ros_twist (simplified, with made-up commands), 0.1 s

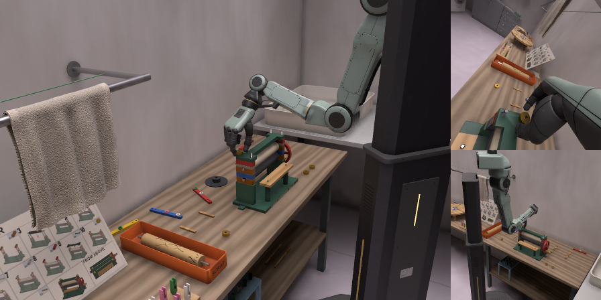R 366 361 237, 0 0 -100, -37 93 0, 20, tips 20 29 149, 20 83 150, 8 52 89, -13 49 79. Base. Camera -1041 852 866, 88 -27 -39, -31 -95 -3

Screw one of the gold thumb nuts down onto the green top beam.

twist: {linear: {x: 0.004, y: -0.001, z: -0.001}, angular: {x: 0.00, y: 0.00, z: 0.00}}
gripper: {position: 0.020}
thumb: {thumb_x: 0.000, thumb_y: 0.000, thumb_z: 0.000}
index: {index_x: 0.000, index_y: 0.000, index_z: 0.000}
middle: {middle_x: 0.000, middle_y: 0.000, middle_z: 0.000}
ring: {ring_x: 0.000, ring_y: 0.000, ring_z: 0.000}
cmd_vel: {linear: {x: 0.000, y: 0.000}, angular: {z: 0.00}}
